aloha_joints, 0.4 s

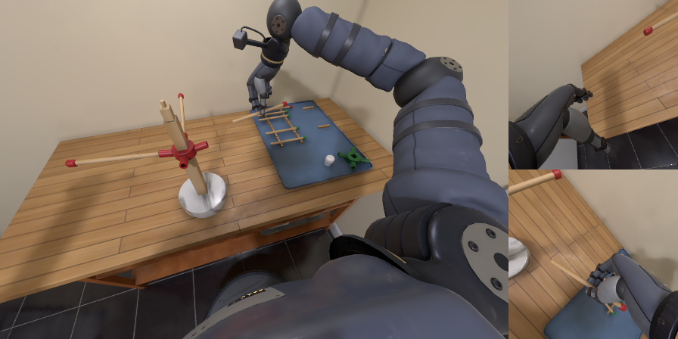R joints 102 52 -86 94 93 -87 35, 542 -247 206, -36 3 -93, 92 16 -35, 5, tips 14 37 125, 20 58 125, 5 57 124, -10 40 66, -21 39 60. L joints 75 105 -51 127 93 -74 26, 380 419 234, 0 0 -100, -100 0 0, 96, tips 15 12 123, 21 -106 124, 4 -106 125, -13 -107 122, -28 -104 102. Torso joints 601. Base. Camera 119 -32 506, 56 -26 -78, -42 -91 0
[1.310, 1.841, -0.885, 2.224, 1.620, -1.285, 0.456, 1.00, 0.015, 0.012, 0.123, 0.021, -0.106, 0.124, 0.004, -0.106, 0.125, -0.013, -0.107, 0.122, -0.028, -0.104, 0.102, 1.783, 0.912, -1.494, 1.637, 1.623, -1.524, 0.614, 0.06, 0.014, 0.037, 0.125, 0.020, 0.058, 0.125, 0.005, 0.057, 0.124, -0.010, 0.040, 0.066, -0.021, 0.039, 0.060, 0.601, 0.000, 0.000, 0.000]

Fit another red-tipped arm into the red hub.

[1.311, 1.839, -0.883, 2.221, 1.621, -1.287, 0.455, 1.00, 0.015, 0.012, 0.123, 0.021, -0.106, 0.124, 0.004, -0.106, 0.125, -0.013, -0.107, 0.122, -0.028, -0.104, 0.102, 1.951, 0.830, -1.512, 1.918, 1.632, -1.752, 1.094, 0.00, 0.015, 0.047, 0.122, 0.021, 0.053, 0.123, 0.005, 0.052, 0.121, -0.010, 0.040, 0.066, -0.021, 0.039, 0.060, 0.600, 0.000, 0.000, 0.000]
